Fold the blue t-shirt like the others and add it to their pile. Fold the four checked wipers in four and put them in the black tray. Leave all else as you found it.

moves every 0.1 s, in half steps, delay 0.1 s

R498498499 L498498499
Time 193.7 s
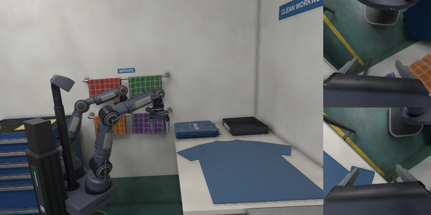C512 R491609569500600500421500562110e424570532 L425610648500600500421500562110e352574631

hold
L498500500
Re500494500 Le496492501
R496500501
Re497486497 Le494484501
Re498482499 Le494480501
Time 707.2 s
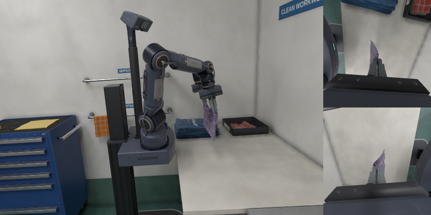C512 R565573529521598500402521497003e494498481 L564573588521598501598479503003e500494642

hold
hold
hold
hold
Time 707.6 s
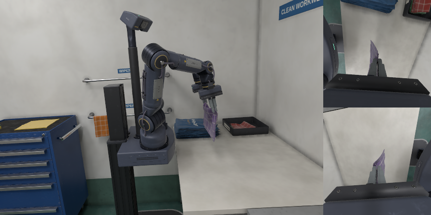C512 R565573529521598500402521497003e493498481 L564573587521598501598479502003e501494642

hold
hold
hold
hold
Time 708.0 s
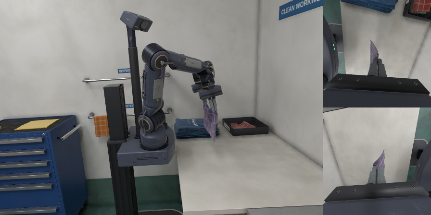C512 R565573529521598500402521497003e493498481 L564573587521598501598479502003e500494642

R518508497497490505500 L496508499497490505500
R538516494496480507500 L491516496496480507500
R549524491494476510500 L491522490494476510500
R544522487494476510500 L488522487492476510500
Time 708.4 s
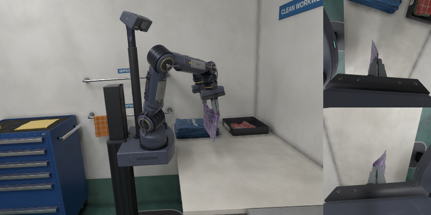C512 R569575528518598500402518490003e501502478 L563575587518598500598482510003e502494642

R538522486494476510500 L488520485492476510500
R535520483494476510500 L485520481494476510500
R532520479494476508500 L485522475496476507500
R532522473495476505500 L485522465495476505500
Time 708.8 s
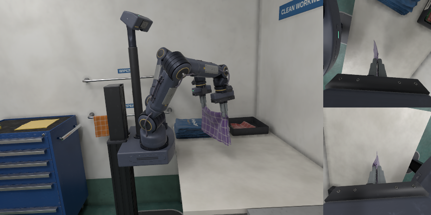C512 R579580525511599498405510472003e515509474 L561580583511599498596490528003e506495640

R528522466495476503500 L482522453495476503500
R525522461495478503500 L481522443495476503500
R524522457495478503500 L479524433493476504500
R524522457495478503500e516528481 L480522429493478504500
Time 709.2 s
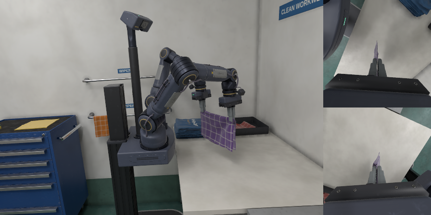C512 R585585518507600496411505455003e521515472 L558585573508600496589495545003e512496634

R524522459495476503500 L480522429495478503500
R524522463495476503500 L480522431495476505500
R523520469494476501500 L483520434493476504500
R524518473494474500500 L484518438492474502500
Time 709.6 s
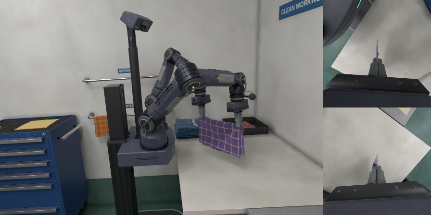C512 R592591508505600493421500438003e525521468 L554591556505600493579500562003e520498622

R525516477492474500500 L484518438492474500500
R525516477492474502500 L484518438492474502500
R524516479492474502500 L485516440492474502500
R520518482492474500500 L485516442492474500500
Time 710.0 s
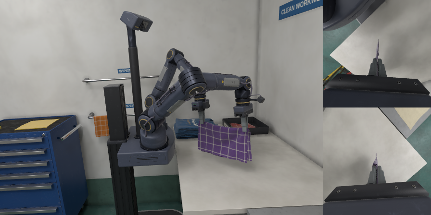C512 R598595502505599489435495424003e529525467 L551595543505599489565504576003e522499612

R518518489492474500500 L487518441490474501500
R516518492491474498500 L488518445490476501500
R517518494491474498500 L490520445491476498500
R513520495491474498500e514518497 L488522447491474496500
